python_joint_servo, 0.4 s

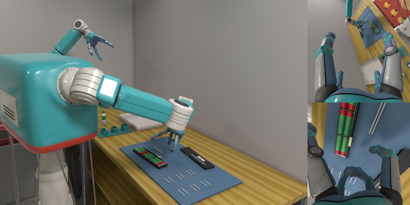R joints 57 40 -59 72 84 -88 75, 490 -224 83, -21 15 -97, 77 -58 -26, 67, tips 0 -98 106, 40 0 123, 0 -17 79, -39 0 124. L joints 56 64 -5 89 -61 97 -142, 460 297 507, 14 -81 -57, -97 0 -25, 126, tips 0 73 123, 73 0 123, 0 -73 123, -73 0 123. Torso joints 521. Camera -359 -981 619, 67 69 -27, 72 -69 1
right.servo_j([0.997, 0.694, -1.030, 1.254, 1.461, -1.528, 1.315])
right.gripper.move(0.067)
right.move_thumb(0.000, -0.098, 0.106)
right.move_index(0.040, 0.000, 0.123)
right.move_middle(0.000, -0.017, 0.079)
right.move_ring(-0.039, 0.000, 0.124)
left.servo_j([0.985, 1.118, -0.081, 1.551, -1.065, 1.687, -2.476])
left.gripper.move(0.126)
left.move_thumb(0.000, 0.073, 0.123)
left.move_index(0.073, 0.000, 0.123)
left.move_middle(0.000, -0.073, 0.123)
left.move_ring(-0.073, 0.000, 0.123)
torso.move(0.521)

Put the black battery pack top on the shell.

right.servo_j([0.969, 0.716, -0.937, 1.078, 1.531, -1.432, 1.607])
right.move_thumb(0.000, -0.098, 0.105)
right.move_ring(-0.038, 0.000, 0.124)
left.servo_j([0.984, 1.118, -0.080, 1.552, -1.066, 1.686, -2.476])
